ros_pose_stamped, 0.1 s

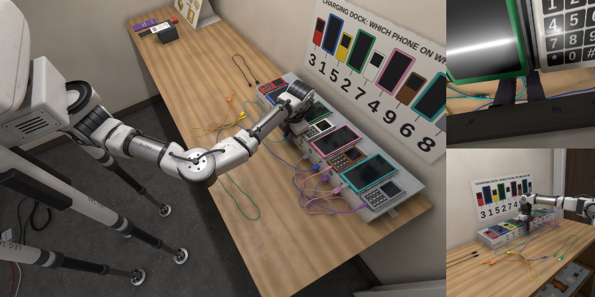R 820 -196 39, 0 7 -100, 2 -100 -7, 15. Base. Camera 458 -583 737, 15 55 -82, 89 -44 -13
pose: {position: {x: 0.8198, y: -0.1959, z: 0.0391}, orientation: {x: -0.999, y: -0.012, z: 0.000, w: 0.034}}
gripper: {position: 0.0148}
base: {forward: 0.0000, left: 0.0000, turn_left: 0.000}

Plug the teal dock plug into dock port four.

pose: {position: {x: 0.8138, y: -0.1959, z: 0.0401}, orientation: {x: -0.999, y: -0.012, z: -0.001, w: 0.034}}
gripper: {position: 0.0080}
base: {forward: -0.0001, left: 0.0000, turn_left: 0.000}
